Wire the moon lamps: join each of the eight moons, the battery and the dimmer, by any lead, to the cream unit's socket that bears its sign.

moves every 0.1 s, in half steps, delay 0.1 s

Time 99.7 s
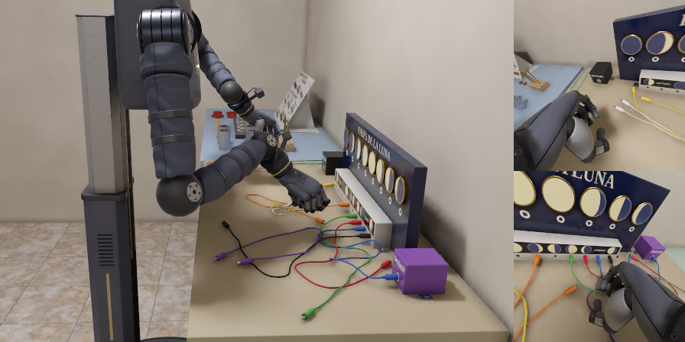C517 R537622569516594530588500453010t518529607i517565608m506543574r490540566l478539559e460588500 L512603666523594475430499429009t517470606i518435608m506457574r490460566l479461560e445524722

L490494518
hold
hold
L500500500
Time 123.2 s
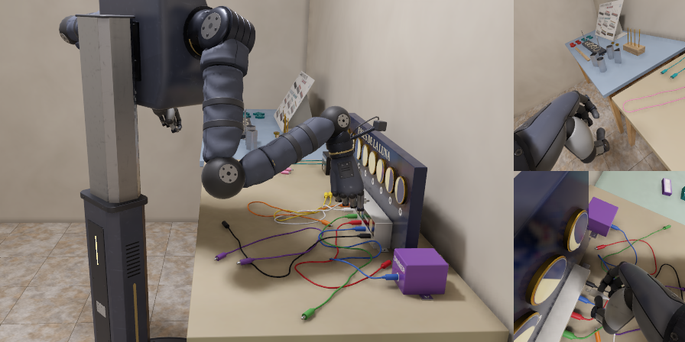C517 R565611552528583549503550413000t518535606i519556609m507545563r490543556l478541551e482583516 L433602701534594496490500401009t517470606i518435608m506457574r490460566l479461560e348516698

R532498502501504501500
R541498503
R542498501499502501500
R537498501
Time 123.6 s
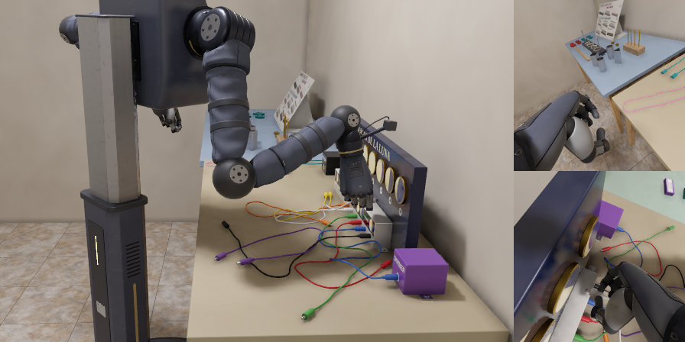C517 R571610553528583549501550414000t518535606i519556609m507545563r490543556l478541551e488584518 L433602701534594496490500401009t517470606i518435608m506457574r490460566l479461560e348516698

R528498501500502500500
R517500501
R511500500
R511500500500502500500
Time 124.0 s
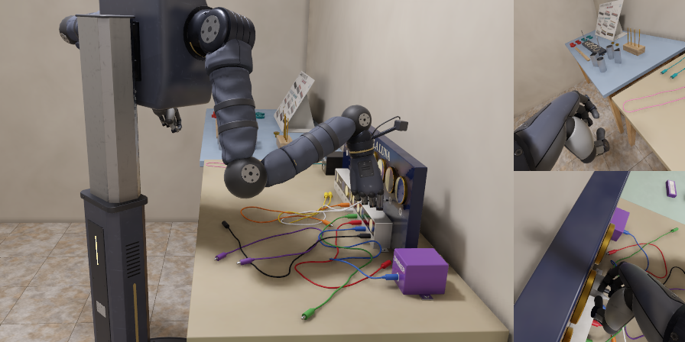C517 R577610553529583548500550413000t518535606i519556609m507545563r490543556l478541551e494584520 L433602701534594496490500401009t517470606i518435608m506457574r490460566l479461560e348516698

R513498502
R513498502500506503500
R516498502500508506500t502523485i506476478
R521498502500508506500
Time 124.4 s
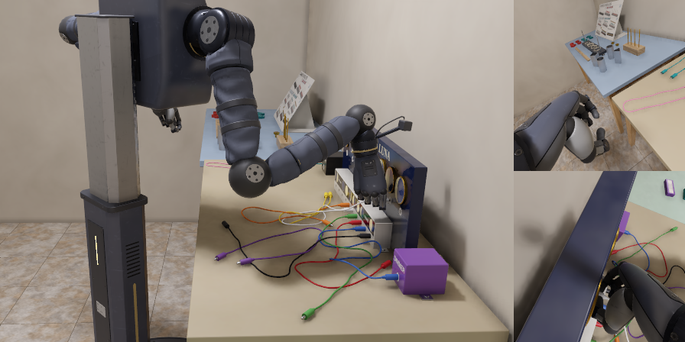C517 R579610553529583547496550414000t517535606i519556609m507545563r490543556l478541551e497584521 L433602701534594497490500401009t517470606i518435608m506457574r490460566l479461560e348516698

R524498502500508503500e528496507
R524500502500506503500
R527500502
R525498501t507523484i506476480
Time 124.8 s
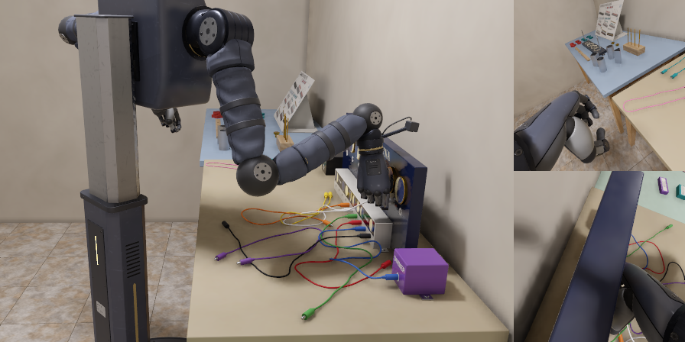C517 R581610553528585545490550414000t513536605i518557609m507545563r490543556l478541551e501584523 L432602701534594496490500401009t517470606i518435608m506457574r490460566l479461560e348516698

R524498502
R518498502500498497500
R511498500500496494500
R506498500500494494500
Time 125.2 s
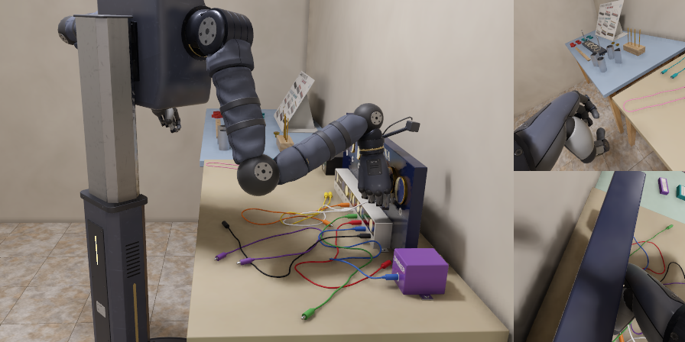C517 R581610553528584545491550414000t512537605i518557609m507545563r490543556l478541551e502584523 L432602701534594496490500401009t517470606i518435608m506457574r490460566l479461560e348516698

R503498500502492496500
R501498501
hold
R504498502
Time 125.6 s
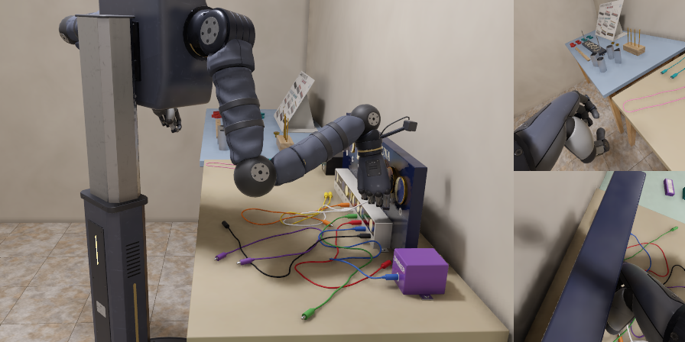C517 R581610554529583547495550414000t513536605i518557609m507545563r490543556l478541551e499584522 L433602701534594497490500401009t517470606i518435608m506457574r490460566l479461560e348516698

hold
R500500500500500500500
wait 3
R503500500t505520488i505478484 L514508492500496500500
R504498502t502509495i502490494 L530518485500492500500
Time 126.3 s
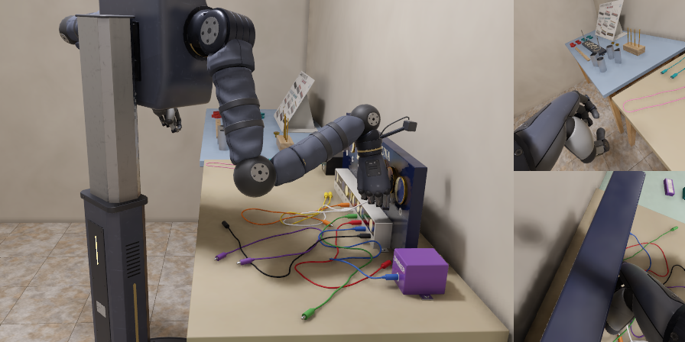C517 R581610553529583547495550414000t514536605i518557609m507545563r490543556l478541551e499584522 L433602701534594497490500400009t517470606i518435608m506457574r490460566l479461560e348516698

Rt500499500i500501500 L544526480500480500500
R503498500t500498500i500502500 L553532475500466500500
R494492497t500496501i500503500 L563540468500450500500
R483482494499498499500t500495500i500503499 L569542465500440500500
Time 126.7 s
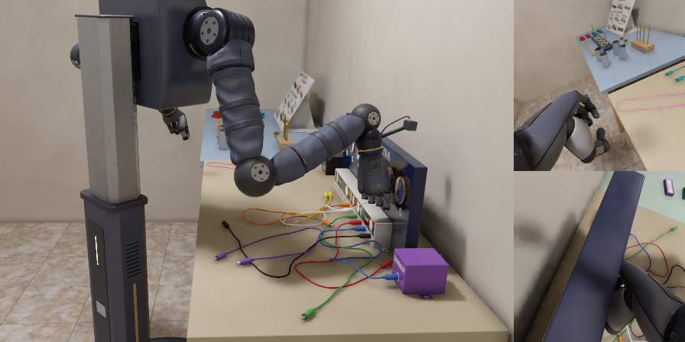C517 R581610553529583547495550414002t514535605i518559609m507545563r490543556l478541551e500584522 L443609696534594503510500401009t517470606i518435608m506457574r490460566l479461560e355537698

R465476492497492500500t501495501i499506499m500499504r500498503l500499503 L569540465500438500500
R451476489496486501500t503497501i499505499m500500506r500497504 L562538467501444501500e618618450
R448482489493476498500m500500506r500498506l501498506 L549528470501458501500e591582450
R452490493489466497500i500500499m500500506 L540518479501472499500e545584408
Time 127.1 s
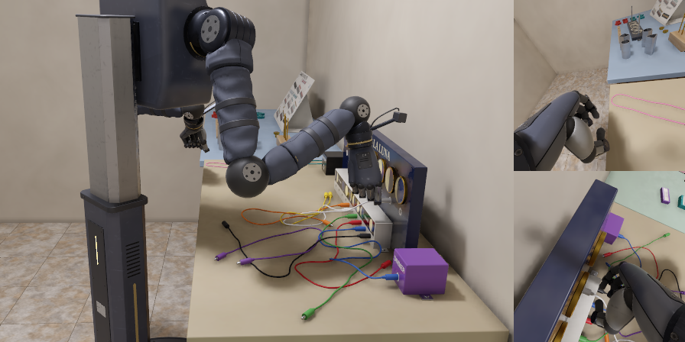C517 R573605551526585547502548412010t515529606i517565608m507544568r490541559l478540554e495583518 L457617690529594517551500414009t517470606i518435608m506457574r490460566l479461560e379569689

R452492496489462497500t501500500m500499505l500500503 L529518484500478500500e521586373
R449492507486450494500t501500500r500500502l500500502 L520520486500480500500e525564386
R447494522482436490500m500500502r500500502 L524518488500484500500e532540418
R452496540482428487500r500500502 L520512492501490501500e527522450
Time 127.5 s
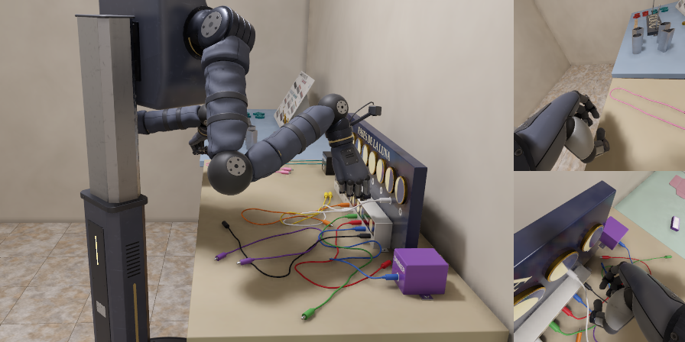C517 R561603552513589544535538414010t517529607i518565607m507543573r490540563l478539558e486578508 L464621686526594522565499424009t517470606i518435608m506457574r490460566l479461560e388586667

R463496551482426484500r500500502l501500501 L509506497
R473496559485426481500e504456452
R477498560489426480500e513456455
R480498563494428479500r500500501e517458462
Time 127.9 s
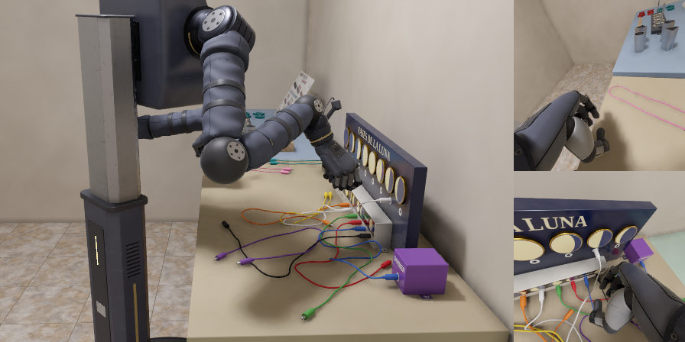C517 R553603563502593537580520444010t517529607i518565607m507543574r490540565l479539559e483568496 L465622686525594523567500426009t517470606i518435608m506457574r490460566l479461560e392589661

R483498563496430479500e521462470
R485498560499440482500e526468478
R487498556501450483500
R489498546502462487500 L500500500
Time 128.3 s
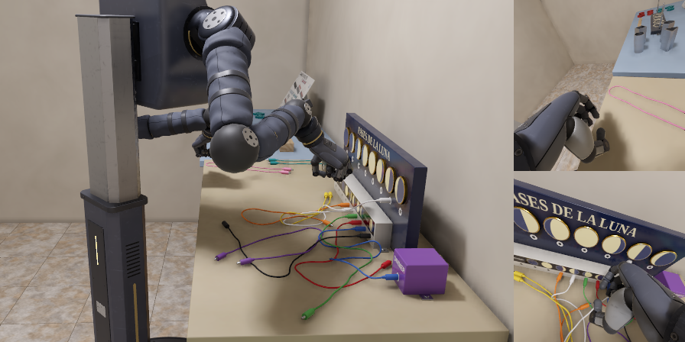C517 R549602576499594534599505489010t517529607i518565607m507543574r490540566l479539559e489560490 L466622686525594523567500426009t517470606i518435608m506457574r490460566l479461560e392589661

R490500536503474492500
R495500524502484496500
hold
hold
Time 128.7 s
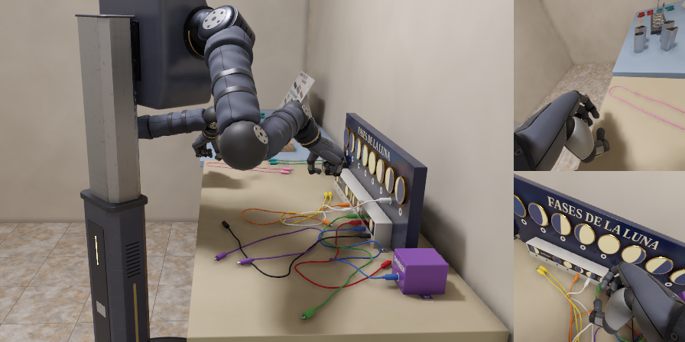C517 R547602583498594534600500508010t517529607i518565607m507543574r490540566l479539559e493559489 L465622686525594523567500426009t517470606i518435608m506457574r490460566l479461560e392589661

hold
B500500499
B500500493
B500500483
B500500471
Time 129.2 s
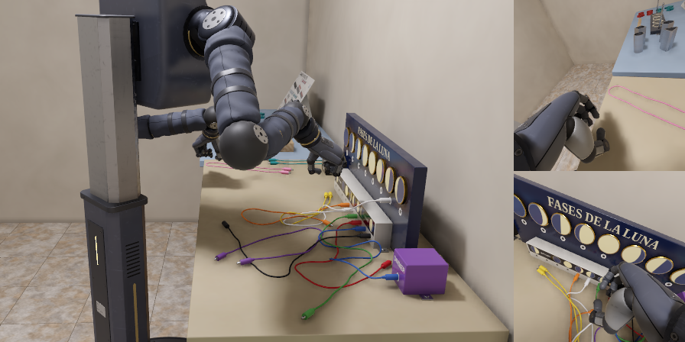C517 R547602582498594534600500507010t517529607i518565607m507543574r490540566l479539559e493559489 L466622685525594523566500425009t517470606i518435608m506457574r490460566l479461560e392589661

R500498497 L501500499 B500500461
B500500452
R499500499 B500500444
B500500437
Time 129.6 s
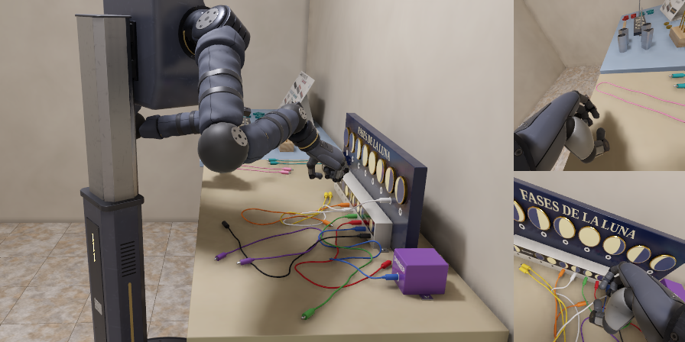C517 R546602569502594534600500495010t517529607i518565607m507543574r490540566l479539559e481558482 L478622681527594520558500418009t517470606i518435608m506457574r490460566l479461560e401589665

B500500431
L501500499 B500500426
B500500423
R499500499 B500500422
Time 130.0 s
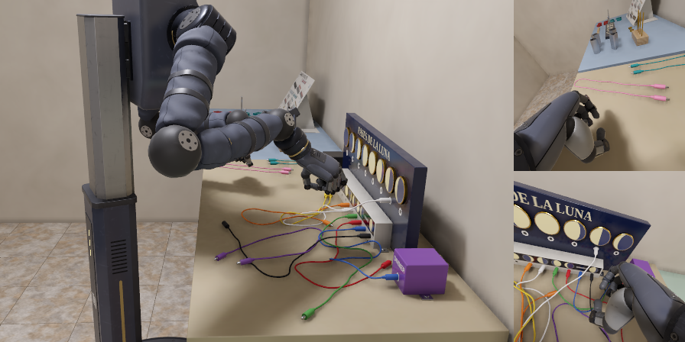C517 R541602545509594533597500475010t517529607i518565607m507543574r490540566l479539559e459558474 L497622669531594514539500408009t517470606i518435608m506457574r490460566l479461560e419589669

B500500422
B500500424
B500500427
B500500431
